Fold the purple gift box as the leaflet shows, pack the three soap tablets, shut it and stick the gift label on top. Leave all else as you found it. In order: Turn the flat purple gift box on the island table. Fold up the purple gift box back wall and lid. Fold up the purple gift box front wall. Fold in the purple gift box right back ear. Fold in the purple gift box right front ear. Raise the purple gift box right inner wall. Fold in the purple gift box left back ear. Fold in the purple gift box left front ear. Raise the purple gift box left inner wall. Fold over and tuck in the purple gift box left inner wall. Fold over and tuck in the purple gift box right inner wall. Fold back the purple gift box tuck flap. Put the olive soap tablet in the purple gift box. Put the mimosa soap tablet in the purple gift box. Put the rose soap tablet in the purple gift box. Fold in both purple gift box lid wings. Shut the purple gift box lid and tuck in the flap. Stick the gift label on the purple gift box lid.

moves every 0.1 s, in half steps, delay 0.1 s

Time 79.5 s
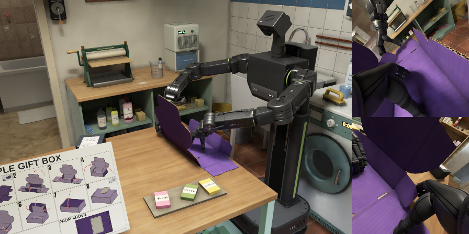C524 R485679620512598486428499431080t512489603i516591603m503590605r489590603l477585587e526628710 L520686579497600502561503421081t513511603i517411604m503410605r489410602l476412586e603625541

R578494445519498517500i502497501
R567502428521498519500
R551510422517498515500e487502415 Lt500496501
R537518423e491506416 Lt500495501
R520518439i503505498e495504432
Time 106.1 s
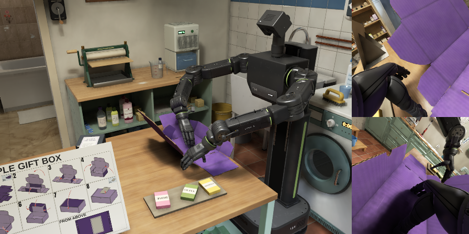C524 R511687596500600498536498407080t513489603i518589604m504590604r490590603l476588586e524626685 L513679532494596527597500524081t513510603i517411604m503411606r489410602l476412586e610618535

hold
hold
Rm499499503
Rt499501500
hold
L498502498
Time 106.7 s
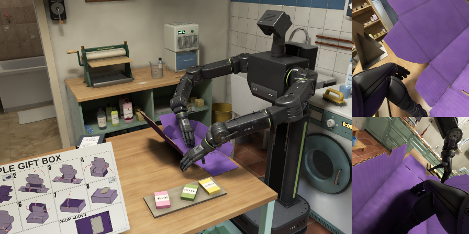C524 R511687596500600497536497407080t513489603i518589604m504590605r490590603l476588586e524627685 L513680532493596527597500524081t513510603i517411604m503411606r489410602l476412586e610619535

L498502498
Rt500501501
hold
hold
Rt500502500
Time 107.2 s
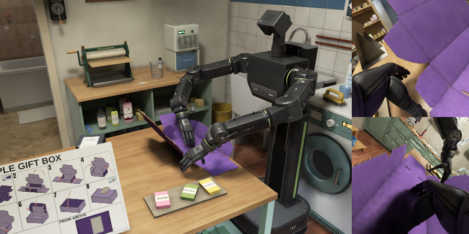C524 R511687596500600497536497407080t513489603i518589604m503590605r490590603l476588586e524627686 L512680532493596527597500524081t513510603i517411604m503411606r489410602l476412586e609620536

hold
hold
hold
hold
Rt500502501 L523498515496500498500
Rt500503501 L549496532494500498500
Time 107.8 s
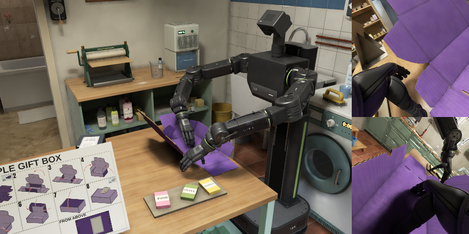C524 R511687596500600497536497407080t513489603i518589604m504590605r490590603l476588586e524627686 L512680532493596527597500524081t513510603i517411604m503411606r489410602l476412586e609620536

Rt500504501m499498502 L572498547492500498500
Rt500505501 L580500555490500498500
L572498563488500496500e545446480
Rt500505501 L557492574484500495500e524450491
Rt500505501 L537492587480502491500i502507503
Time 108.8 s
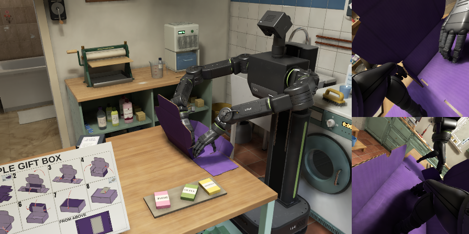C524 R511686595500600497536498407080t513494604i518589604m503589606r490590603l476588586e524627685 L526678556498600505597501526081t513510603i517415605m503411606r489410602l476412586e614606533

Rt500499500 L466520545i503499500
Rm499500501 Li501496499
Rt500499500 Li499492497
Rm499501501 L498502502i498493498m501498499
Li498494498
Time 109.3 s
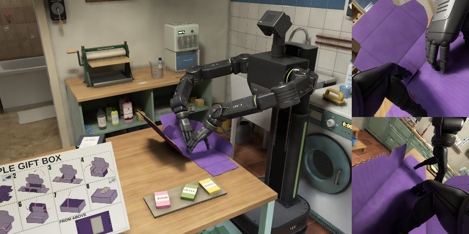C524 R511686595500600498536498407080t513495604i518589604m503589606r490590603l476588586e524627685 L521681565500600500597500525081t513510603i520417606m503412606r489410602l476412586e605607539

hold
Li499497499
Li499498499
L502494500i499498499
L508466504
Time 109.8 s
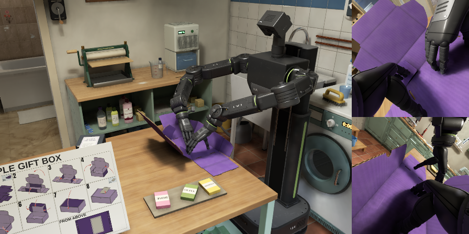C524 R511686596500600498536498407080t513495604i518589604m503589605r490590603l476588586e524627685 L521681565500600500597500524081t513510603i517412605m504410605r489410602l476412586e605607538

L520436509498500506500i500498499
L538414511493498522500i501497499
Rm499501501 L558404514486494542500i501496498
Rm499501500 L575402515482492559500
L593406516481492569500i500498499e606512448
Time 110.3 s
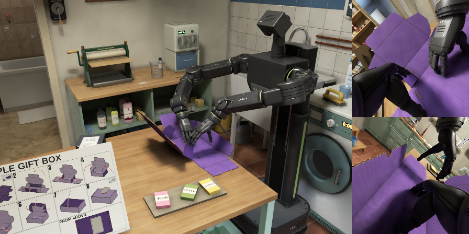C524 R511686596500600498536498407080t513495604i518589604m503589605r490590603l476588586e524627685 L527668567487599495596513526081t513510603i518412605m504410605r489410602l476412586e615602533

L618434506484494563500e622530447
Rt501499500m499502501 L638470497488498552500e634546453
L643512487491498538500i500497499e636560461
L627544485495500528500e621564473
L583578485
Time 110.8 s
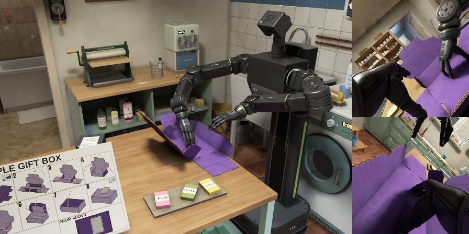C524 R511686595500600498536499407080t513495604i518589604m503589605r490590603l476588586e524627685 L547658566454588485584548525081t513510603i517414605m504410605r489410602l476412586e635608525

L534594487500500508500
L483582481e492556504
L447556472
L425528463
L415510461
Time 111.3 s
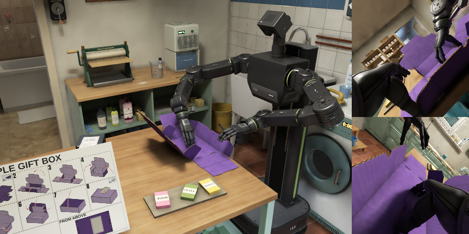C524 R511686595500600498536498407080t513494604i518589604m503589605r490590603l476588586e524627685 L553672563448584484580554525081t512510603i517412604m504410605r489410602l476412586e642619524

Rm499503501 L411502467e448494508
L409496479e433490514
L410494499
L413494521
L426494543
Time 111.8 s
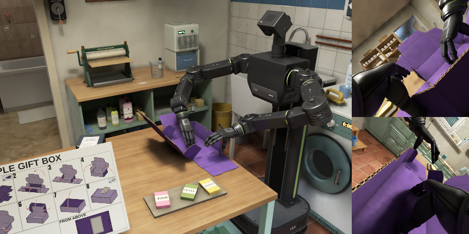C524 R511686595500600498536498407080t513495604i518589604m503589605r490590603l476588586e524627685 L536674557448584484580554525081t512512602i517412604m504410605r489410602l476412586e631619526

L442496564t501498501
L465500581e427512533
L485504587t502497501e435510532
L505508586
L515506573
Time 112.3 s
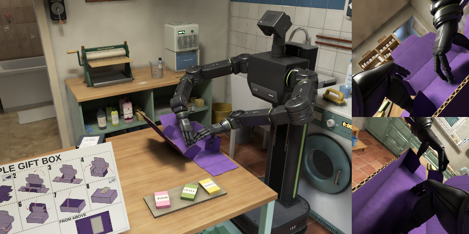C524 R511686595500600498536498407080t513495604i518589604m503589605r490590603l476588586e524627685 L526673569448584484580554525081t512510603i517412604m504410605r489410602l476412586e617620531

Rm499503501 L510484546
L499456516500502500500t501501499
L494436488500506494500e514452489
Rm499503501e502508494 L495426468502512488500e535432477
L500426450505518480500e557418470
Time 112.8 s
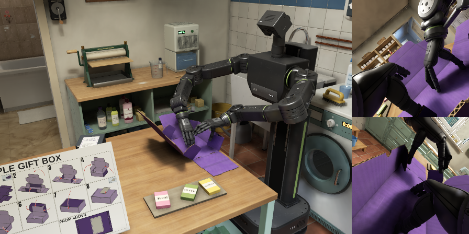C524 R511686596500600498536498407080t513495604i518589604m503590605r490590603l476588586e524627685 L527667577449585485581553524081t513508603i517412604m504410605r489410602l476412586e614616532

L504432444505522478500t500501500e561420474
L506448454505520482500t499502501
L503466472504514488500
Rt501498499 L503482486
L500494494
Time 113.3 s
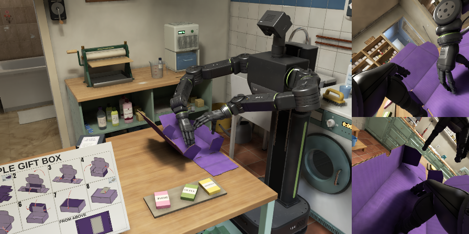C524 R511686596500600498536498407080t513495604i518589604m503590606r490590603l476588586e524627685 L528657569457590492589543515081t513511603i517412604m504410605r489410602l476412586e623606529

Rm499503500
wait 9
Rt502499500
hold
hold
L539506463500508500500
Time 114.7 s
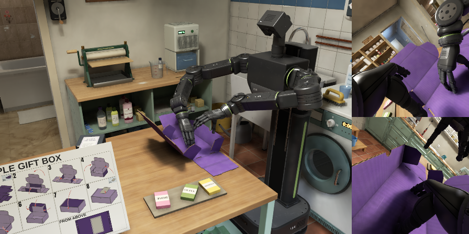C524 R511686596500600498536498407080t513494603i518589604m504590605r490590603l476588586e524627685 L528656568458591494590542514081t513511603i517412604m504410605r489410602l476412586e623605529

L579514429500518498500
L614520398500526498500
Rt501499500m498502501 L626522387500530498500
L626526383496532494500
L620528382490534488500e648486508
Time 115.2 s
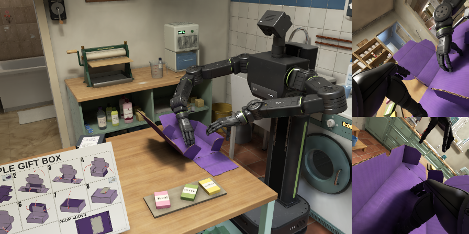C524 R511686596500600498536498407080t513494603i518589604m503590605r490590603l476588586e524627685 L544659554459591498591541502081t513511603i517412604m504410605r489410602l476412586e645607524

L596530388477534477500e590460513
L570530393461536467500e538454511
L544532402450534458500e498466504
L529534409442536452500e474482499
L523536419438536448500e464500495
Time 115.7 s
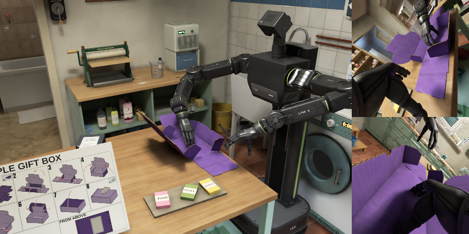C524 R511686596500600498536498407080t513494603i518589604m503590605r490590603l476588586e524627685 L561666532475596486594521474081t513511603i517412604m504410605r489410602l476412586e663602525

L519538423438534448500e454506494
L517536427438532450500e452512494
L515534432444528454500e450512496
L510526448457520464500e464512497
Rm499503501 L505516466471512477500e478514497
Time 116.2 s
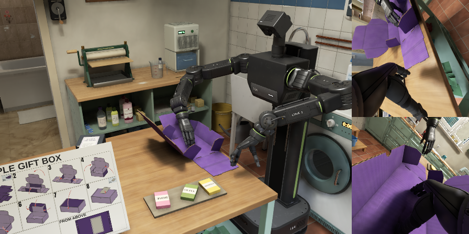C524 R511686595500600498536498407080t513494603i518589604m503590605r490590603l476588586e524627685 L566673516500587451585475454081t513511603i517412604m504410605r489410602l476412586e655603524

Le490512498
hold
hold
hold
hold
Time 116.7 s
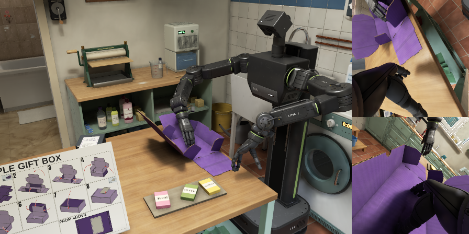C524 R511686596500600498536498407080t513494603i518589604m503590605r490590603l476588586e524627685 L567674513504582443581464454081t513511603i517412604m504410605r489410602l476412586e652605524

hold
Ll501501501
Lt508495502i501496498
Lt532477501i502488494m500493499r500496498l500499500
Lt548451489i503476485m500480495r499490496l497496498
Lt540431471i504471479m500469486r497477488l494492494
Lt507426461i503479483m500471483r497475484l492487488
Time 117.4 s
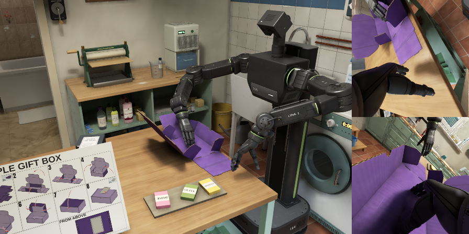C524 R511686596500600498536498407080t513494603i518589604m503590605r490590603l476588586e524627685 L567674513504582443581464454070t554479600i520397597m504396602r489403600l475411585e652605524

Lt486447468i502490490m500485490r497483488l493487488
Li501496496m500494495r499492493
Lt489491496i501496495m500497497r499495495
Rt501499500m498503501 Lt495497499m500497497
Ll499500499
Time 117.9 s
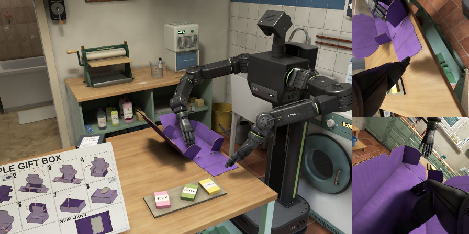C524 R511686596500600498536498407080t513494603i518589604m503590605r490590603l476588586e524627685 L567674513504582443581464454024t548414563i522382584m503372586r485379583l467397572e652605524

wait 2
Ll500500499
Ll500500499
Ll500497497
hold
L498512502
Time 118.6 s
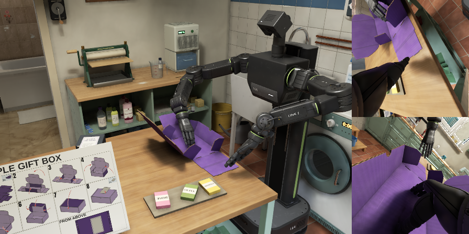C524 R511686596500600498536498407080t513494603i518589604m503590605r490590603l476588586e524627685 L567674513504582443581464454024t547413563i522382585m503371586r485378582l467400575e652605524

Rm499504500 L498530504l500500499
L496544506l499500499e490524498
L496548508e490526498
L496542506l499500500e486518499
Re500502492 L498534506l501500500e488512498
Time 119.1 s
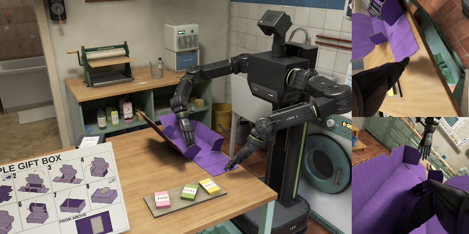C524 R511686596500600498536498407080t513494603i518589604m503590605r490590603l476588586e524627685 L566679513504582443581464454024t547413563i522382585m503371586r485378582l467399574e651607523

L496524506l500500499
L494514510l500499499
L494506512l499498497
L493504514i501497496
L494508512508500502500l500499498
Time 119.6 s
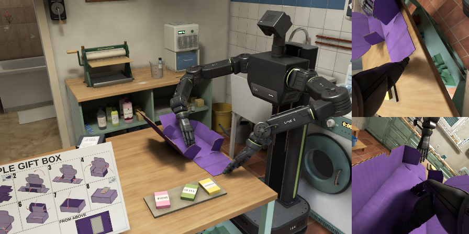C524 R511686596500600498536498407080t513494603i518589604m503590605r490590603l476588586e524626685 L565684515504582443582465454024t547413563i521382584m503371586r485378582l466397572e649609523

L498516506520502509500i502497496l500498498
L500524500531502517500i503497495
L502528496539502521500i504496494m502499498
L500530496543500524500i505495493l500499498
L500530498545500524500i505495492m503497496
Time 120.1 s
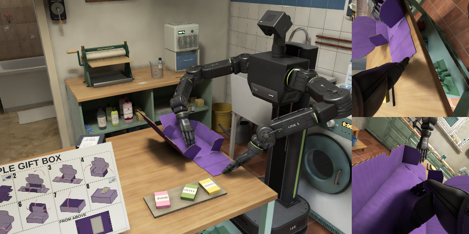C524 R511686595500600498536498407080t513494603i518589604m503589605r490590603l476588586e524626685 L565687516497589455584477450022t547413563i519383586m502374589r485378582l467396571e652611523

L498530500547500526500i506495491m502496496
L496530502551500528500l500499499
L494526508553502532500i507495491m502496495
L492520512557502534500i507494491m502495494
Rm498505500 L489508516549502530500i508492489l499499498
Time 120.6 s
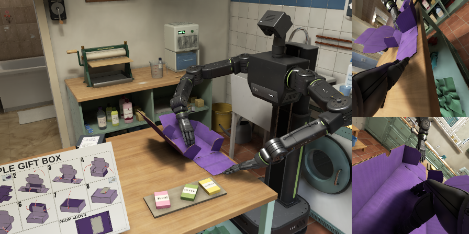C524 R511686595500600498536498407080t513493603i518589604m503589605r490590603l476588586e524626685 L565693516481597487585509448022t547413563i520383582m503373588r485378582l467397572e656620524

L487494520533502521500i508494493m503496496
Rm498506500 L485484521i508496496m502497497e506520504
L487476522504502504500m500501501l500499499e508508502
L487474522498502500500m499502503l500499499
Rt502500500m499506501 L487474520494502496500i507500501
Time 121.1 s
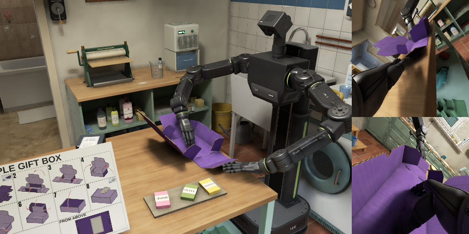C524 R512686595500600498536498407080t513494603i518589604m503589605r490590603l476588586e524627685 L563692519467594509582533454028t547413563i522377576m505369583r485378582l466397572e658627525

L487474520492502496500m499501502l500499498
L487470522490502496500i506502503
Rm499506500 L487468524492502496500i505503504
L487464526492502496500i505503505l500499499
L489470522492502496500i505503504l500499499
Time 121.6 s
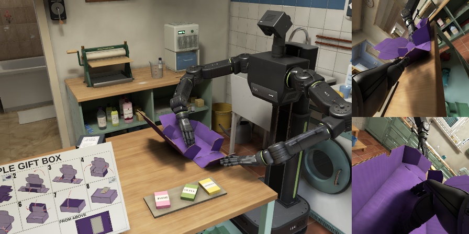C524 R511686596500600497536498407080t513494603i518589604m503590606r490590603l476588586e524626685 L561686523469595506583530453027t547413563i524376576m504371586r485378582l467397572e659625524

Li504503504
Li503503504l500499498
L498498504498502498500i503503503
hold
Li502503502l499499499
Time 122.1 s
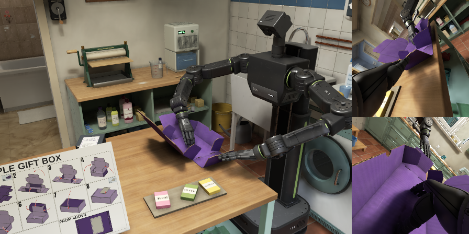C524 R511686596500600498536498407080t513494603i518589604m504590606r490590603l476588586e524626685 L560682525470595503583528452025t547413563i524379581m504371586r485378582l467397572e659622524

Li502501501l499499499
hold
Rm498505499 Li502501501l500499499
Li502500500
Li501500500
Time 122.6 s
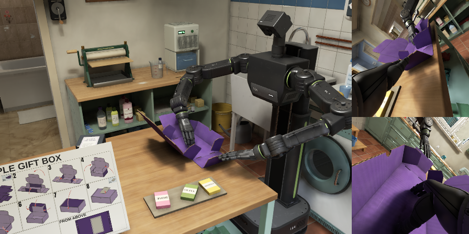C524 R511686596500600498536498407080t513494603i518589604m504590605r490590603l476588586e524626685 L560682525470595503583528452025t547413563i524380582m504371586r485378582l466396571e659622524

hold
Li501500500
L500504500
L509514486i501500500
L515524473498500498500
L524528459488500494500i501500500
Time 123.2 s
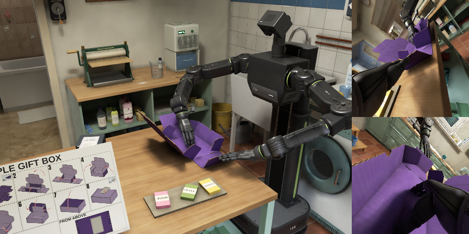C524 R511686595500600498536498407080t513494603i518589604m503590605r490590603l476588586e524626685 L561683524470595503583527451025t547413563i523379581m504371586r485378582l466396570e659623524

Rm499506501 L526526453476500487500i501500500
L526516451459502476500
L526508453449502472500
L517502465459500476500i499500500e492470496
hold
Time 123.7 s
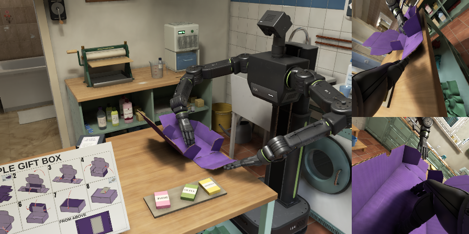C524 R511686596500600498536498407080t513494603i518589604m503590605r490590603l476588586e524626685 L566687514483597481585504447025t547413563i524380581m504371586r485378582l466396570e659620524

hold
hold
Rm498505500
hold
hold
L500500500
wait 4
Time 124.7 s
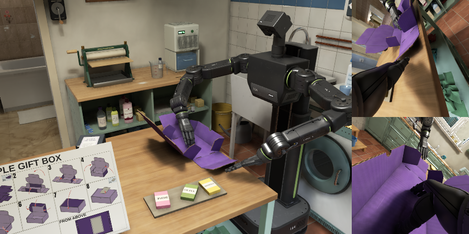C524 R511686596500600498536498407080t513494603i518589604m503590605r490590603l476588586e524626685 L567687512485596477585500447025t547413563i523380582m504371586r485378582l466396570e659619524

hold
Rm498505499
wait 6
Rm499505501
Rt502499500
hold
hold
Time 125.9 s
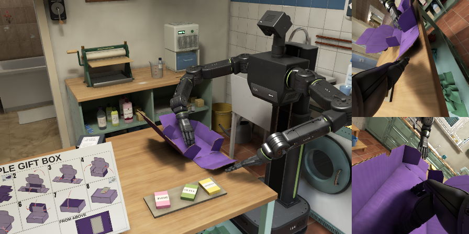C524 R511686596500600498536498407080t513494603i518589604m503590605r490590603l476588586e524626685 L567687512485596477585500447025t547413563i523380582m504371586r485378582l466396570e659619524

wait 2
L496508508496500498500
L491516516
L487522522
L485520525
L485516527504500502500
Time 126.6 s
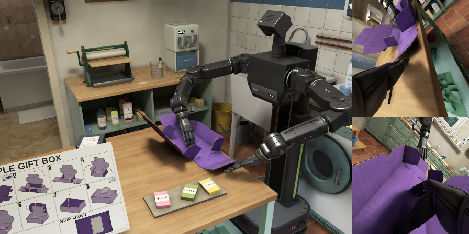C524 R511686596500600498536498407080t513494603i518589604m503590605r490590603l476588586e524626685 L566689514486596475585499447025t547413563i523380582m504371586r485378582l466396570e658619524

Rt503499500 L483512529508500504500
L483510529516500509500
L483508529522500513500
L483508529529500517500
L483506531533500519500
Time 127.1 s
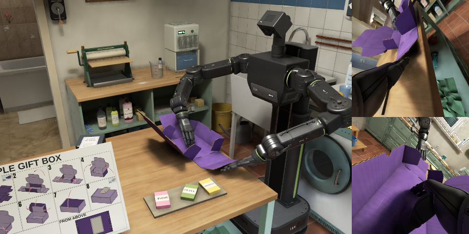C524 R511686596500600498536498407080t514494603i518589604m503590605r490590603l476588586e524626685 L563692520483597482585505448025t547413563i523380582m504371586r485378582l466396570e656621524

L481504533533500519500
L481498535529500517500
L479490535524500513500
L481484533518500509500
L485486525
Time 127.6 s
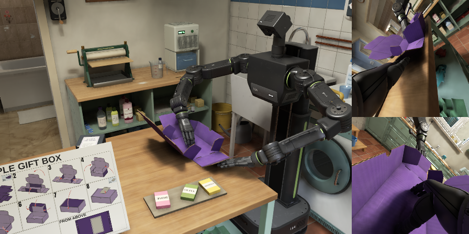C524 R511686595500600498536498407080t514494603i518589604m503590605r490590603l476588586e524626685 L559692527472596501583525451025t547413563i523380582m504371586r485378582l466396570e656626524

Li500499498
L496496508502500502500m500502501
Rm498505500 Li500498498
Li501499499m500499499
Li501499499
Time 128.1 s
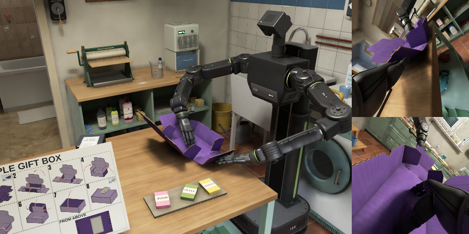C524 R511686595500600498536498407080t514494603i518589604m503590605r490590603l476588586e524626685 L557690530469595506583530452023t547413563i522381582m504373587r485378582l466396570e656627525

Li501498497
Lm500501500
Li501498498m500500499
hold
Li502499499
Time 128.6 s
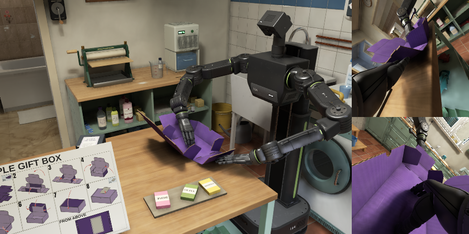C524 R511686596500600498536498407080t514494603i518589604m503590605r490590603l476588586e524626685 L557690530469595506583530452024t547413563i522380582m504372587r485378582l466396570e656627525

Li502498497
hold
L496490508i502498497
L489472518496500498500i502499499
L483456527494500496500i502499499
L481446533490500496500e486458493
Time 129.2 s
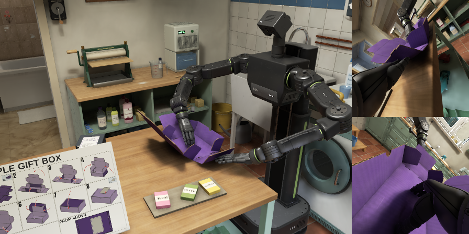C524 R511686595500600498537498407080t514494603i518589604m503590605r490590603l476588586e524626685 L557689531469595506583530452025t547413563i522380581m504371586r485378582l466396570e656626524

L479444535488502494500
L479444537488502494500
L479446539490502494500
L476450543
L474454545498500500500
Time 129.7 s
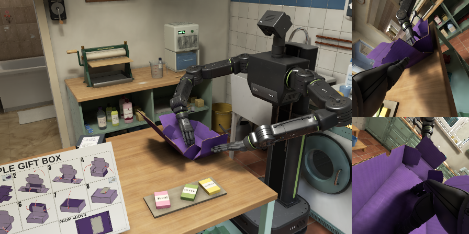C524 R511686595500600498537498407080t514494603i518589604m503590605r490590603l476588586e524626685 L553677538473596499584523450024t547413563i523380582m504371585r485378582l466396570e652617523

L472460549504500502500i501498498
L472466551510500506500
L470470553514500509500i501498498
L487478524
L511488480502500500500i500499499
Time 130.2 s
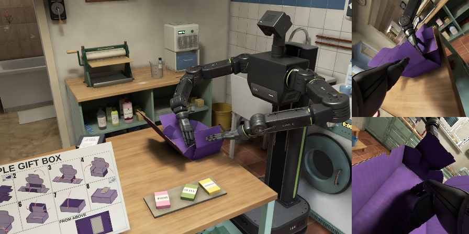C524 R511686596500600498537498407080t514494603i518589604m503590605r490590603l476588586e524626685 L548670546471596502583526451025t547413563i523379580m504371585r485378582l466396570e649615523

L534504439494502496500e534500499
L545524418492500496500
L545540416
L543552420496500498500
L534548437
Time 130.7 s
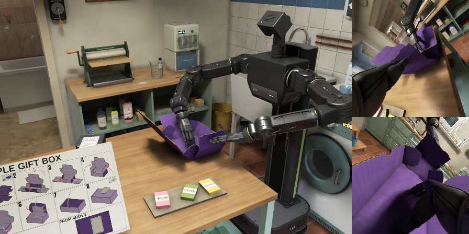C524 R511686596500600498537498407080t514494603i518589604m503590605r490590603l476588586e524627685 L554673536471596501583525451026t547413563i523378579m504371585r485378582l466396570e656617523

L524534457i500501502
L513520476
hold
Li500499499
hold
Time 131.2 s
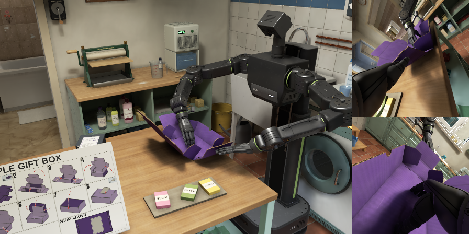C524 R511686596500600498537498407080t514494603i518589604m503590605r490590603l476588586e524627685 L558678529472596500583524450025t547413563i523379582m504371585r485378582l466396570e658620524

hold
hold
Rm499504500
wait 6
R502508502t500507503i500497501m499499501r500497500l500498501
R502492502t499514502i500492501m500491500r500491500l500494503
R502458502t499516501i500488501m500487500r500489500l501492504
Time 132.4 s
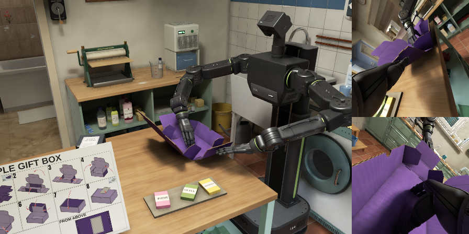C524 R511686596500600499536499407079t513496604i518585605m503590605r490586603l476585587e524626685 L558678529472596500583524450026t547413563i523378580m504371585r485378582l466396570e658620524

R500420502t499513500i500488500r500490499
R502384502t500508499i500490499m500489500r500490499l500494503e494438510
R500370506t500509500i500489500m500488501r500489500l500492502e494434506
R483376513500496502500t500504500i500488500m500488500r500488500l500490502e496438506
R459392522498492504500t500503500i500495500m500489500r500490500l500489501
